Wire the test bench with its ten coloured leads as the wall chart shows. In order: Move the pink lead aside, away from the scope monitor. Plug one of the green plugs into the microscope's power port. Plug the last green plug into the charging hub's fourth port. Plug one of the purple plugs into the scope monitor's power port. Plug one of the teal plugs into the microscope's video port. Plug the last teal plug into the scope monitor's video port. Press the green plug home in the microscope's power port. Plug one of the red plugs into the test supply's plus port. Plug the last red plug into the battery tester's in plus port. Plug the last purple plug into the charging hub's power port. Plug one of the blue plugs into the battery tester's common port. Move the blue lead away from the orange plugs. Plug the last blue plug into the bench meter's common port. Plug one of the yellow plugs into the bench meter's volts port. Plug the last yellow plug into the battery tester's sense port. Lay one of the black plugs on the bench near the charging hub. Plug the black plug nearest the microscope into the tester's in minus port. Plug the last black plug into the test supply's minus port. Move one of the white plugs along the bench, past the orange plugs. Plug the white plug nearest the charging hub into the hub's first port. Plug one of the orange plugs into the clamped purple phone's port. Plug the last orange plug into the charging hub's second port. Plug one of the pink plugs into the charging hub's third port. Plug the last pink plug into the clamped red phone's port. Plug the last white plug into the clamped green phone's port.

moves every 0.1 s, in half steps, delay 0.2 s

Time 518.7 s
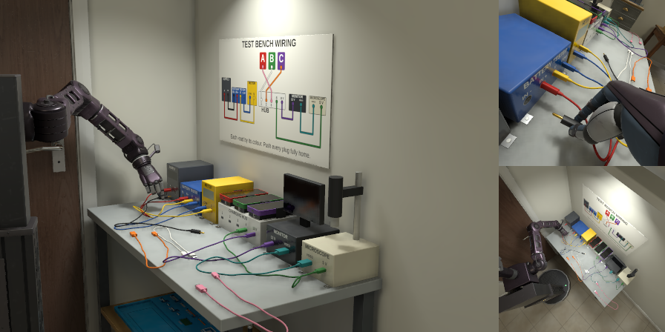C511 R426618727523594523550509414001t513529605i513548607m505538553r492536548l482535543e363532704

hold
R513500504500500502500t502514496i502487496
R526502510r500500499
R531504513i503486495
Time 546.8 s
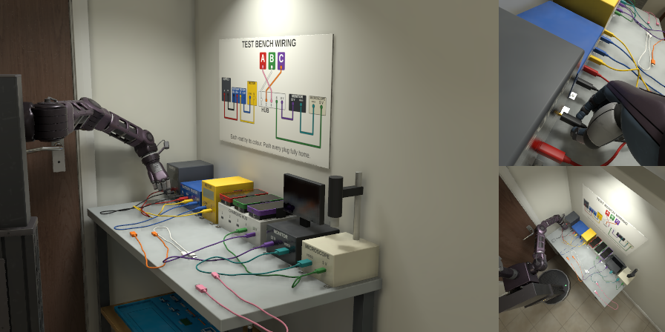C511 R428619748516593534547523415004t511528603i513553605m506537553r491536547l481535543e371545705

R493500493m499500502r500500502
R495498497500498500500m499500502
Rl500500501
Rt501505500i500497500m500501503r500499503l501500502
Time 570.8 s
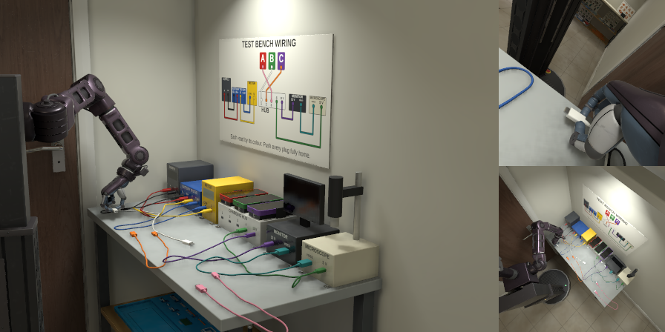C511 R392625699505600493414500448001t515530589i515549591m505538553r492536547l482535542e374527703

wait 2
R514508489500514500500
R527518481500526500500
R529524481500526500500
R520522486500518500500
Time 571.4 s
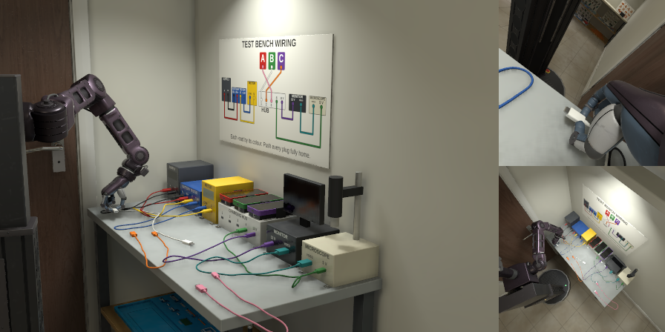C511 R392625699505600493414500449001t515530589i515549591m505538553r492536547l482535542e376527703

R507518493
R499516496500504500500t502513494i503487492
Rt501504498i501495498
Rt500499500i500501500
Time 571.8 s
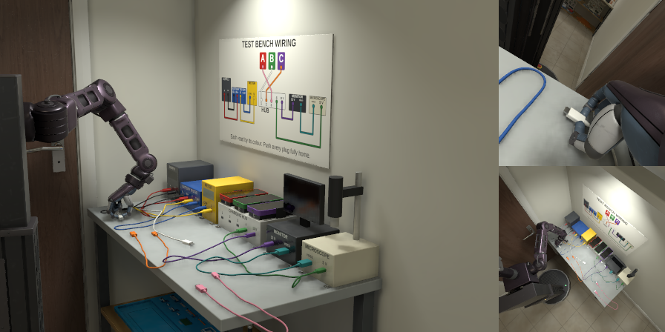C511 R398630696503600492407500464001t515530589i515549591m505538553r492536547l482535542e382531703

Rt500497500i500503500
Rt500495501i500505500
Rt499492501i499507500m500499504r500499503l500499503
Rt499494500i499506500m500498506
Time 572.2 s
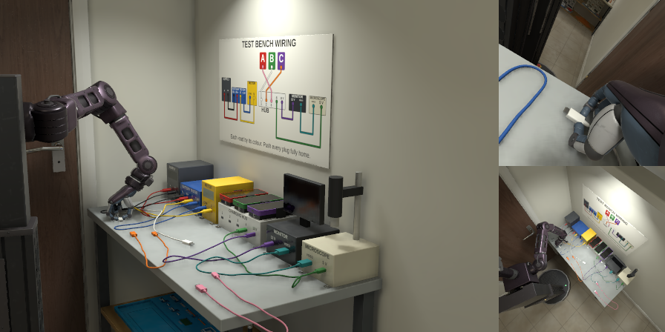C511 R398631696503600492407500464004t515527590i515551591m505538553r492536547l482535542e383532703

Rt499496500m500499506r500498506l501498505
Rm500500505r500499503l500499502
Rt500500501i500500501m500500504l500500501
Rr500500504l500500503
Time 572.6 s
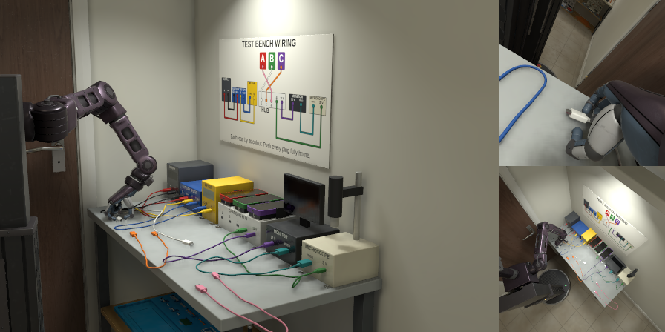C511 R398631696503600492407500464014t514521590i514558591m505536558r492535550l482534546e383532703

Rt500504499i500497499r500500503
Rt500507498i501493498m500500497r500500499l501500500
R500492498t500506498i501495498
R498482500t500497501i500503501m500500501r500500501l500500501
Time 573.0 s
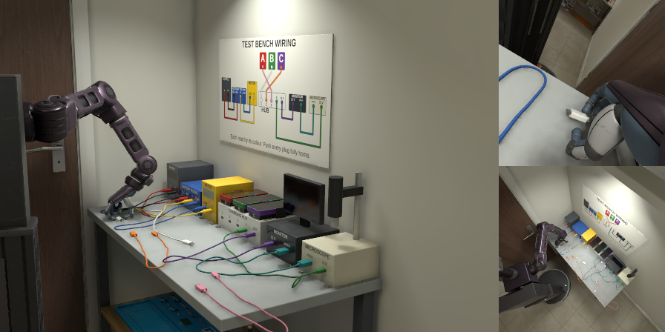C511 R398631696503600492407500464013t514521590i514557591m505536562r492534555l482533549e383532703

R497472505i499505502m500500502r500500502
R494466511m500500503
R491460520r500500501
R488460526
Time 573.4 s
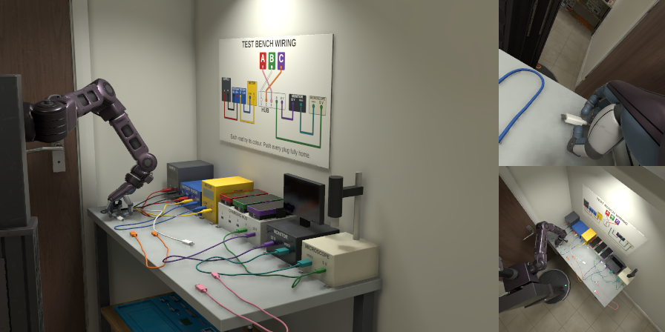C511 R397628696503600492407500464011t514523590i515556591m505536561r492534554l482533549e382530703

R491472520
hold
hold
hold
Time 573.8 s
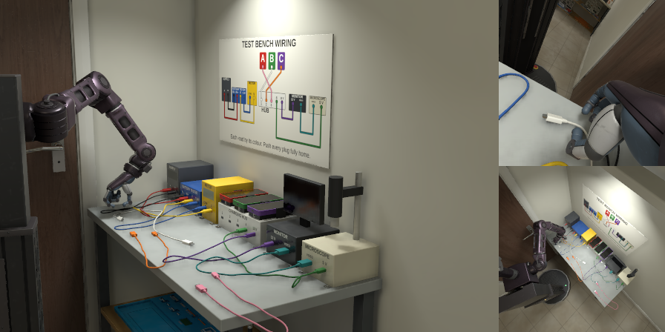C511 R396621701503600492407500464013t514521590i514558592m505536563r492534555l482533550e379525702

hold
R522492472498494500500i500501500
R548484445496488499500
R567478428495484497500
R572476423493484497500
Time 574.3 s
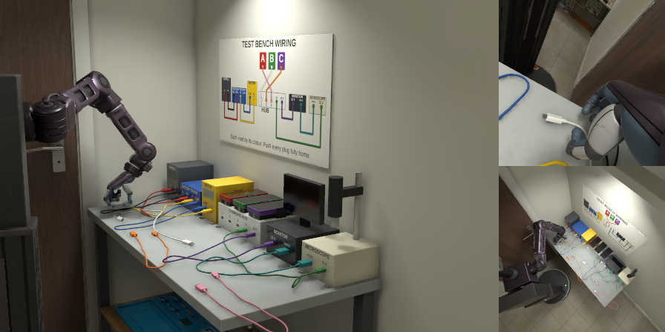C511 R396621701503600492407500464013t514521590i514558592m505536563r492534555l482533550e379524702

R572476421493484495500
R570476423493482495500e535496490
R572476421491482495500e538494487
R574476421491482495500
